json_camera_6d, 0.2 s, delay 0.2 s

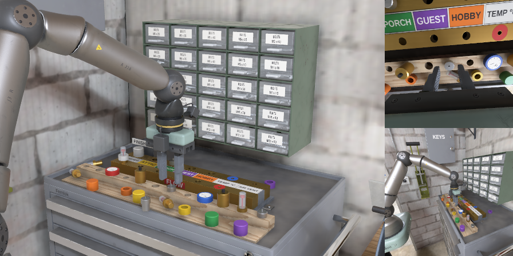R -53 117 1158, 0 96 29, 83 16 -54, 36. Camera 493, 0 -96 -28
{"arm": {"position": [-0.053, 0.117, 1.158], "rotation": [0.562, -0.238, 0.792, 0.827, 0.157, -0.540], "gripper": 0.036}}

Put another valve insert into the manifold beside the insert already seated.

{"arm": {"position": [-0.052, 0.136, 1.163], "rotation": [0.562, -0.238, 0.792, 0.827, 0.157, -0.540], "gripper": 0.036}}
